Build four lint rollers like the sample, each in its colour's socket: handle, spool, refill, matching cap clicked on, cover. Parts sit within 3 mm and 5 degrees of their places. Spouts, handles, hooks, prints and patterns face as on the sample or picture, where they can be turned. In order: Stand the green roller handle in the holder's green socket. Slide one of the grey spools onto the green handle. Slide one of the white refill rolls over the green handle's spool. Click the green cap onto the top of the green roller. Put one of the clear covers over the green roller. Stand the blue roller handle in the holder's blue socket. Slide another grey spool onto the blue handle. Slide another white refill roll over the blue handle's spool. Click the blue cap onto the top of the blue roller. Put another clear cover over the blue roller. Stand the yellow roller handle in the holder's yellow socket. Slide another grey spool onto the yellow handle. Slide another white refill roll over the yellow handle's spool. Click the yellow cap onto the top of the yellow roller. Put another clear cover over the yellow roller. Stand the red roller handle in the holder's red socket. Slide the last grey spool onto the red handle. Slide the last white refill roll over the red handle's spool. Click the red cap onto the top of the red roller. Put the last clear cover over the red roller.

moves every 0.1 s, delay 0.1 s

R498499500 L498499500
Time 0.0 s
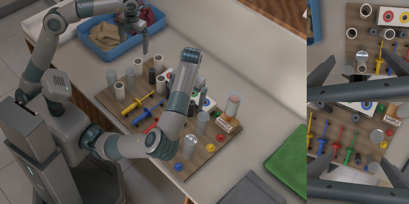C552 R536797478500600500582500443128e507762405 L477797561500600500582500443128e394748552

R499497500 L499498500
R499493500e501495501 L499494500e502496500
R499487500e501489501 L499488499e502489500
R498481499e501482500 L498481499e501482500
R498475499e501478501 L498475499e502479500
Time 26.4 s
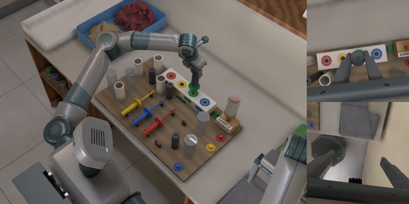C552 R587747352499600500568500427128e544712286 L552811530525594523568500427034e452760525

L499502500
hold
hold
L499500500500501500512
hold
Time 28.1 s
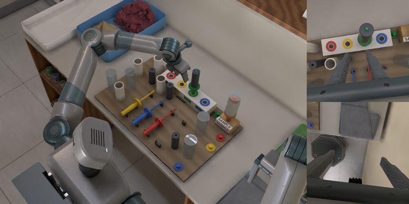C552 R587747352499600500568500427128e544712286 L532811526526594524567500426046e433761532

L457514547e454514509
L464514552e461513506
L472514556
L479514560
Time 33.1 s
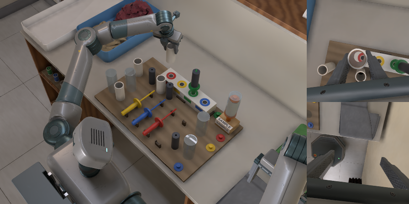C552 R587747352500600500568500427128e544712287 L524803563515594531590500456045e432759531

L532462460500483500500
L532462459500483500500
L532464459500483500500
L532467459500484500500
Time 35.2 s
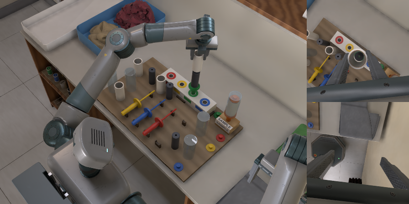C552 R587747352499600500568500427128e544712287 L551784531502594534600500496045e467740508

L498505500
L498510500
L498514500
L499513500
L499513500
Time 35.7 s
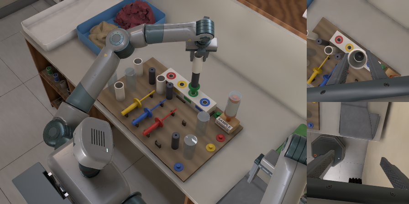C552 R587747352499600500568500427128e544712287 L551787531502594534600500496045e467742510

L498514500
L498514500
L498514500
L499511500
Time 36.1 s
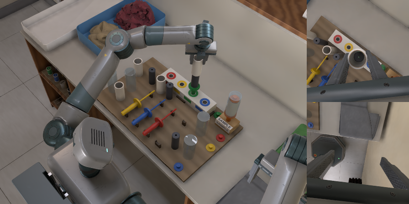C552 R587747352499600500568500427128e544712286 L551791531502594535600500496045e466744511

L499506500
hold
hold
L499499500500500500508
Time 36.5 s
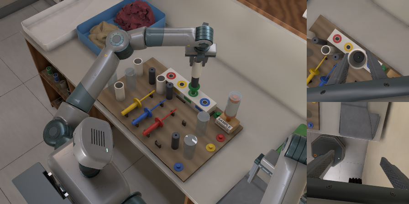C552 R587747352499600500568500427128e544712287 L551794531502594534600500496045e466745512

L499498500
L499493501
L498487501
L498478502
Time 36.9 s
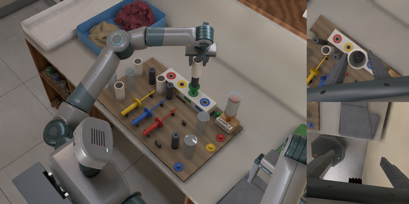C552 R587747352499600500568500427128e544712287 L551793531501594534600500496053e466745512

L498473503
L498475503
L498482503
L499490502
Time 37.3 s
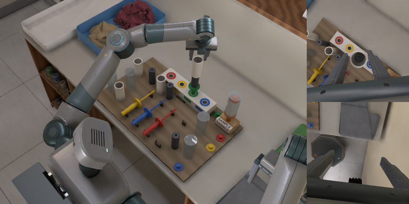C552 R587747352500600500568500427128e544712286 L551785532502594534600500496053e467742509

hold
hold
hold
L498499499500500500484
hold
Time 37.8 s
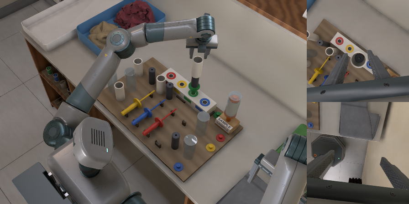C552 R587747352499600500568500427128e544712287 L551783532501594534600500496053e467741508

L498499500
hold
L498503500
L498509500
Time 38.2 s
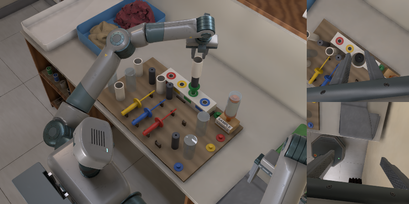C552 R587747352499600500568500427128e544712287 L551783532501594534600500496037e467741508

L498521500
L498534500
L499544500
L499545501
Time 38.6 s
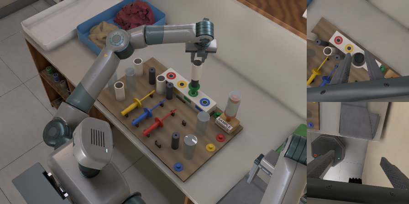C552 R587747352500600500568500427128e544712287 L551791532502594535600500496037e467743510

L499537501
L498527500
L498516500
L498509500
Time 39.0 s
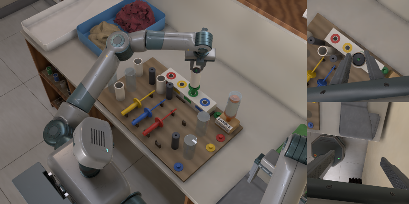C552 R587747352499600500568500427128e544712287 L551803532501594535600500496037e466750514

hold
hold
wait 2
L498494500
L499487500499499499500
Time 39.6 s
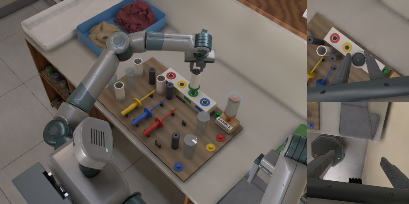C552 R587747352499600500568500427128e544712287 L551804532501594534600500496037e466751515

L500477499499495498500
L501474497498490496500
L504478494498485494500
L506486493498481493500
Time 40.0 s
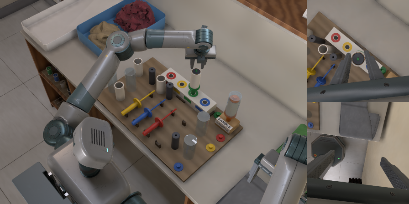C552 R587747352500600500568500427128e544712286 L552798532502594533600498502037e466748513

L507493493497479493500
L507498493497479492500
L506500493497479492500
L506502492497479493500
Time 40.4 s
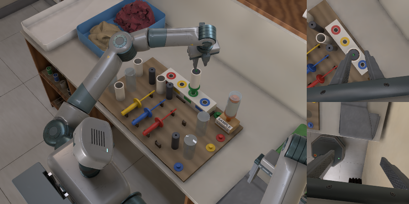C552 R587747352499600500568500427128e544712287 L555795529502595530596490526037e469747510

L506502493497479493500
L506503493497479493500e508502495
L505503494497479493500e507502496
L505504493497479493500e507502496
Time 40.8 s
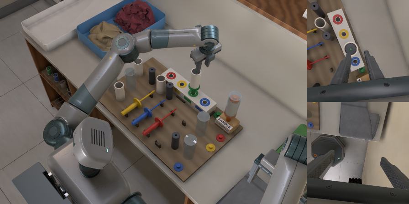C552 R587747352499600500568500427128e544712286 L557796527503596528584483551037e472748509

L505504493497479494500e508503495
L505504494496479494500
L505504494496479494500
L505505494496479494500
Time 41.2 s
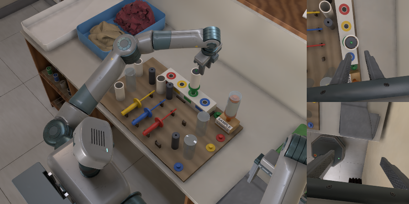C552 R587747352500600500568500427128e544712286 L560797524503597525566480572037e474748508

L505505494497479494500
L505505494497479495500
L505505493497478495500
L505505493496478495500
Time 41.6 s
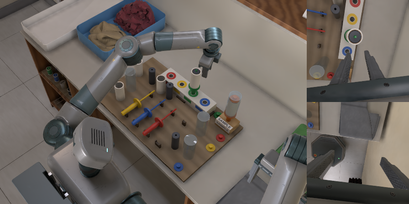C552 R587747352499600500568500427128e544712286 L562800522504598521543479588037e475749507

L504505494496478495500
L504505495496479495500
L504505494497479495500
L504505494497479496500
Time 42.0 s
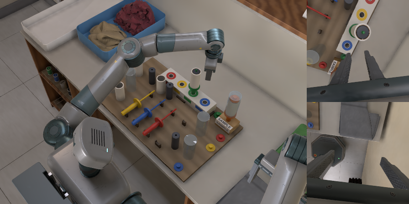C552 R587747352499600500568500427128e544712286 L565802520504598518516482597037e477751506

L504505494497478496500
L505506494496478496500
L505506494496478496500
L505505494496479496500
